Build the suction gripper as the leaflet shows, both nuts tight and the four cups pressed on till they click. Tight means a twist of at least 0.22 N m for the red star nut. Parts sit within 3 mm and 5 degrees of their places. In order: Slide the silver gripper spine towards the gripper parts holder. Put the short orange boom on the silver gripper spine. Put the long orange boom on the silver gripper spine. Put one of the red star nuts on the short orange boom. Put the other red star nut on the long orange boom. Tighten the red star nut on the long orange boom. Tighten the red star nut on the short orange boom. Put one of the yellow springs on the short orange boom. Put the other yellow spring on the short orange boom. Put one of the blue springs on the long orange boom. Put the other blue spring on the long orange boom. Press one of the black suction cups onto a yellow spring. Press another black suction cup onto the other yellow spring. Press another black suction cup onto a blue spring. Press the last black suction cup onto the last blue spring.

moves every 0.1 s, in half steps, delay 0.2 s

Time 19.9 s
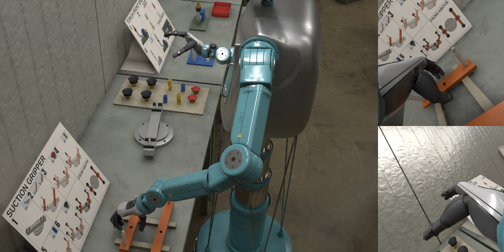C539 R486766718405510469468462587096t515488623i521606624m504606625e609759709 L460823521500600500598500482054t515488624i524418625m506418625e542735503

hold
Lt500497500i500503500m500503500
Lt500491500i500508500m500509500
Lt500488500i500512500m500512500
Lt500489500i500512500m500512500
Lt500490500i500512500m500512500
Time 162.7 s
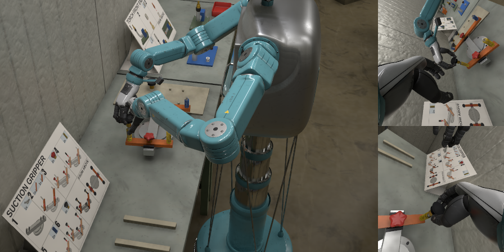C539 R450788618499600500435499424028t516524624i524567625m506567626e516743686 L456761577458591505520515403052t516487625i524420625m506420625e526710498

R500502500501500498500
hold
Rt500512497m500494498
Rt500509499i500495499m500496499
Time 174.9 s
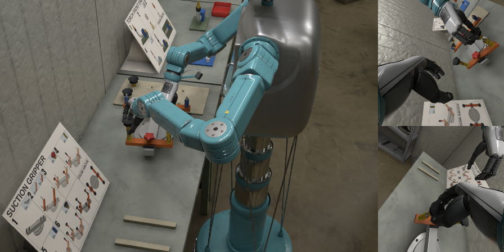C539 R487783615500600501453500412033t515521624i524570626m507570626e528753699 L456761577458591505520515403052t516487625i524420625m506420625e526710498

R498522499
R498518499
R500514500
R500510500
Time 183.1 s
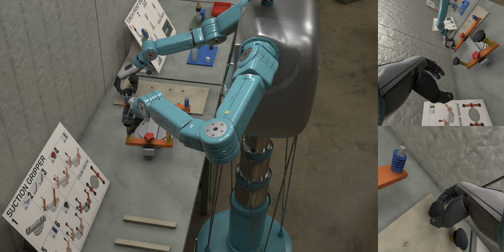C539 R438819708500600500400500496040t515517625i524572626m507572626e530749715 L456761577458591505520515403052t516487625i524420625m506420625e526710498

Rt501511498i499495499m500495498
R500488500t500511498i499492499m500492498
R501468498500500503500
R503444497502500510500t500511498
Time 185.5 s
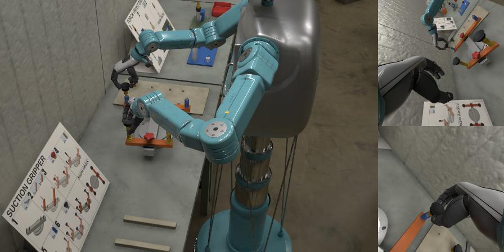C539 R441791676500600501400500497031t515523624i524569626m507569626e529750710 L456761577458591505520515403052t516487625i524420625m506420625e526710498

hold
hold
hold
hold
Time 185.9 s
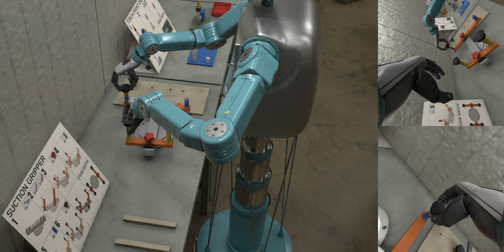C539 R441793676500600501400500497030t515523624i524568626m507568626e530751710 L456761577458591505520515403052t516487625i524420625m506420625e526710498

R500502500t500509498i499496499m500496499
R499506502t500503500i500499500m500499500
R500506500t500499500i500501500m500501500
R500504500t500499500i500501500m500502500
Rt500499500i500502500m500502500
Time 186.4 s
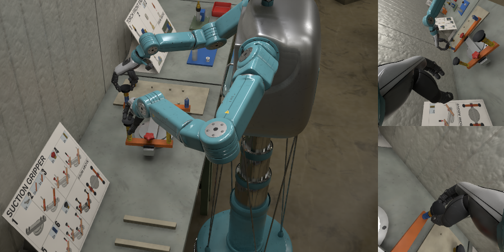C539 R441794676500600501400500497032t515522625i524569626m507569626e530751710 L456761577458591505520515403052t516487625i524420625m506420625e526710498

Rt500499500i500502500m500502500
Rt501496500i500506500m500507500
R500498500t501489499i500512499m500513499
R500484500t501487499i500511499
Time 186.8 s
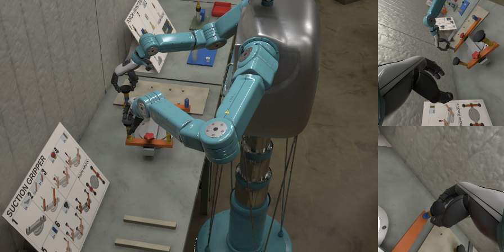C539 R441794676499600501400499497037t515519625i524572626m507572626e530751710 L456761577458591505520515403052t516487625i524420625m506420625e526710498

R502468501t500492500
R514470501498500499500t500499500i500502500m500501500
R527482501
R538492500
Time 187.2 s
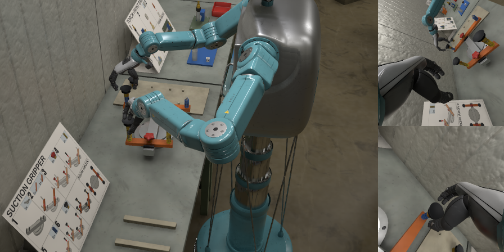C539 R442789676499600501400499497060t515508624i524583625m507584625e530750711 L456761577458591505520515403052t516487625i524420625m506420625e526710498

R541498500498500499500
R531506499t500501500
R514512501
R504516501
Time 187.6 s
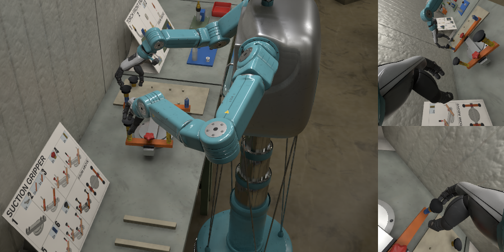C539 R449788676500600500400500497058t515510624i524583625m507583625e535753714 L456761577458591505520515403052t516487625i524420625m506420625e526710498

R503518500
R506518499
R507522501
R507526501i500499500m500501501
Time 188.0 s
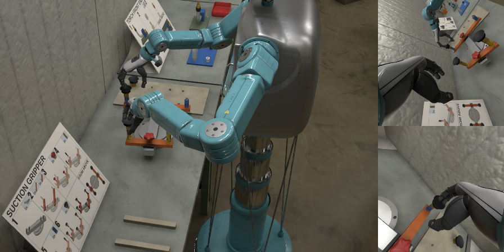C539 R450790677499600499400499497058t515510624i524583625m507583625e537754715 L457761577458591505520515403052t516487625i524420625m506420625e526710498

R507528501
hold
R507528501
hold
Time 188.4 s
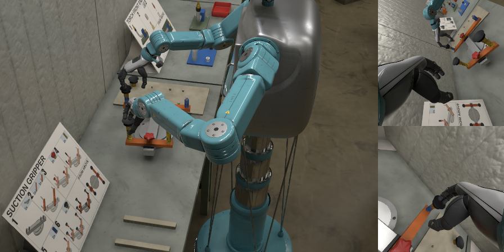C539 R450790677496600499400496497058t515510624i524584625m507583624e538754715 L457761577458591505520515403052t516487625i524420625m506420625e526710498

Rm500501502
Ri500498501
R507528501
R508530499m500501502
Rm500501502
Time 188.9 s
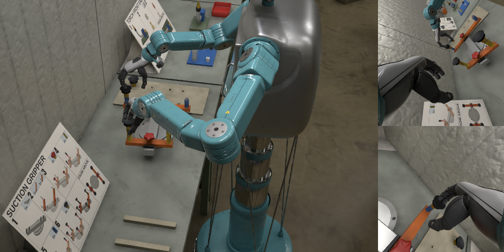C539 R450790676496600499400496497057t515510624i524583626m506583625e538754715 L457761577458591505520515403052t516487625i524420625m506420625e526710498

R507530501
hold
Rm500502502
R507528501t500498500i500501500m500505502
R504516501t500496500i500504500m500507502
R502504501m500508502
R497490500i500504500m500508502
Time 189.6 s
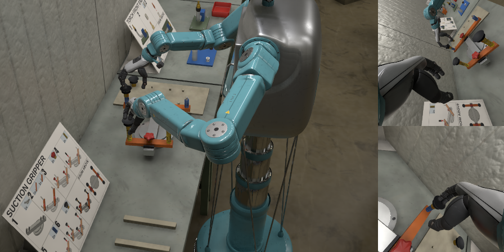C539 R450790676497600499400497497060t515509624i524584626m506584625e538754715 L457761577458591505520515403052t516487625i524420625m506420625e526710498

R496476502i500502500m500508502
R497470510499500507500m500503500
R500474523499502517500i500499500m500497499
R502484542500504526500m500496498e542502537
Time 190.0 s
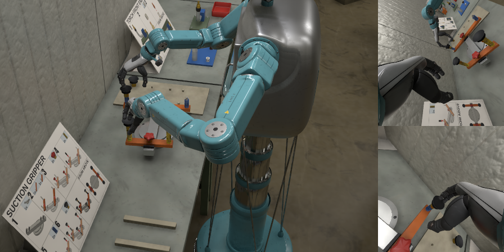C539 R450786677497600500400497497068t515507624i524588626m506592627e537753716 L456761577458591505520515403052t516487625i524420625m506420625e526710498

R499488556499506533500e553504543
R498494570502506535500
R496500582505508532500
R493506592506508525500
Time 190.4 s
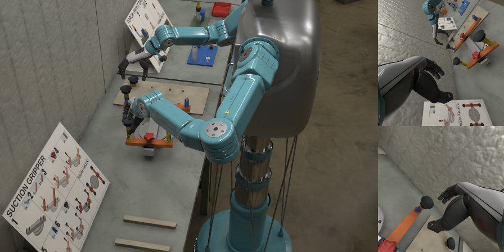C539 R448783689475597500403475501066t515506624i524587626m506588625e547754724 L456761577458591505520515403052t516487625i524420625m506420625e526710498

R492512599506510515500
R490520602507510508500
R487528600504510501500
R487542592502510494500
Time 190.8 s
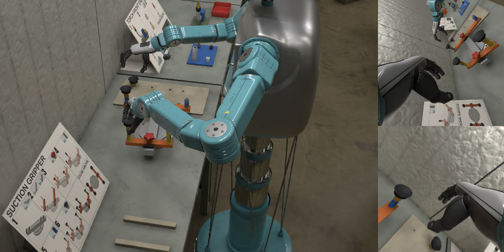C539 R446785706464593505407463505066t515506624i524587626m506588625e555752730 L456761577458591505520515403052t516487625i524420625m506420625e526710498

R488552585502510488500
R489562568496508479500
R490566551491506470500
R492564532488506467500
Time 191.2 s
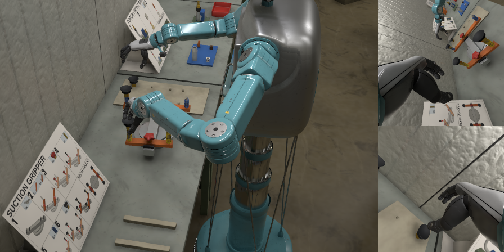C539 R444795726470595509406469511066t515506624i524587626m506588625e551749733 L456761577458591505520515403052t516487625i524420625m506420625e526710498

R493558518489506468500
R495548506491504472500
R497536503492504478500
R499520502
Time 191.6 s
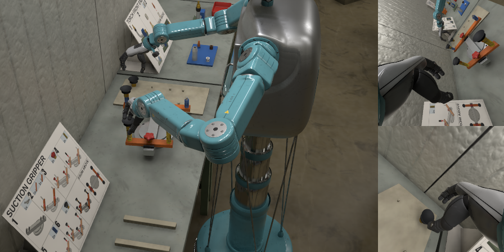C539 R443808732493600502402493516066t515506624i524587626m506588625e539745729 L456761577458591505520515403052t516487625i524420625m506420625e526710498

hold
R500500500500500500500
hold
hold
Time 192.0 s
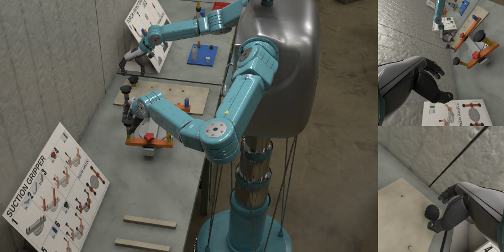C539 R443812732500600499402500518066t515506624i524587626m506588625e537745728 L456761577458591505520515403052t516487625i524420625m506420625e526710498

R497516500
R494532501
R497538500
R500532500
R500518500
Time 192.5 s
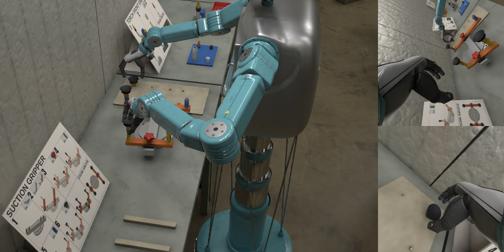C539 R442816732500600499402500518066t515506624i524587626m506588625e534745725 L456761577458591505520515403052t516487625i524420625m506420625e526710498

R500506500
hold
hold
Rt500506500i500496500m500494500
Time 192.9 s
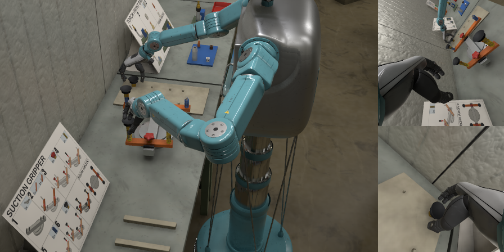C539 R442819732500600499402500518066t515506624i524587626m506588625e533746723 L456761577458591505520515403052t516487625i524420625m506420625e526710498

Rt500512500i500490500m500489500
Rt500513500i500489500m500488500
Rt500511500i500489500m500488500
Rt500510500i500487500m500488500
Rt500498500i500498500m500498500
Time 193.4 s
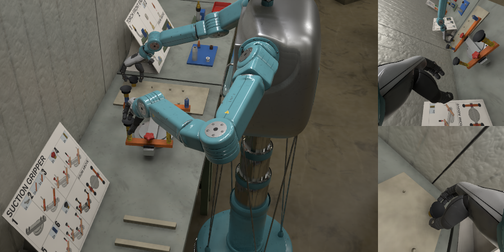C539 R442819732500600499402500518044t515518624i524577626m506576625e534746723 L456761577458591505520515403052t516487625i524420625m506420625e526710498

Rt500504499i500500499m500500499
Rt501510498i499499498m500499498
Rt501513498i499496499m500497499
Rt501510498m500496498
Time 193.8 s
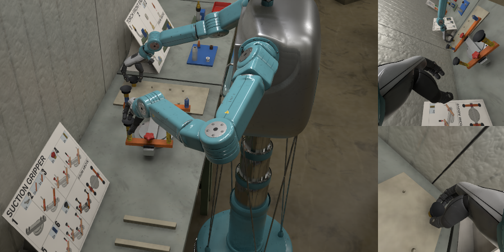C539 R442819732500600499402500518039t515519624i524573625m506573625e534746723 L456761577458591505520515403052t516487625i524420625m506420625e526710498

R500488500502498501500t500511498i500492499m500493498
R500468500503496503500m500492498
R501452498504492508500m500493499
R507442495506486515500t501511498e542490544
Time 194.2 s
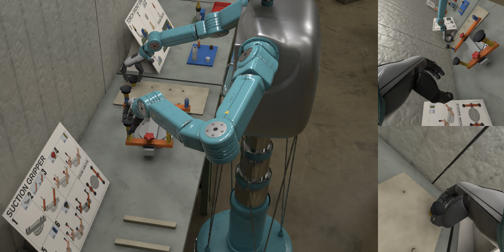C539 R442816732499600501401499516035t515522624i524571625m506572624e535746725 L456761577458591505520515403052t516487625i524420625m506420625e526710498

R513434490508478519500e552488550
R522430482511474522500e558488549
R531428471511472522500t501512498i499494499m500494499
R540432460511470519500
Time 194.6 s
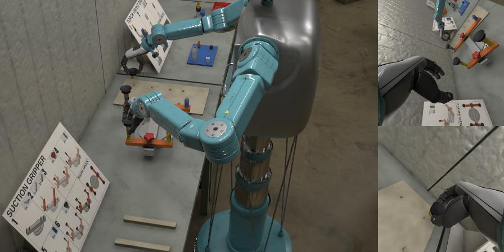C539 R444803730486599506401485502033t515523624i524570625m507571625e546744735 L456761577458591505520515403052t516487625i524420625m506420625e526710498

R550438451512468514500
R558446441510466510500
R566454435508464506500
R571464428506464502500
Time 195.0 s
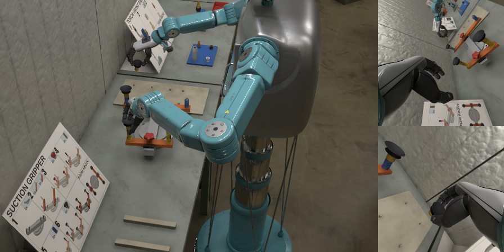C539 R453790722473596509405475481032t515523624i524570625m507570625e558739744 L456761577458591505520515403052t516487625i524420625m506420625e526710498

R573472425506464499500
R573478425507464498500
R574484424505464497500
R574490424504464495500
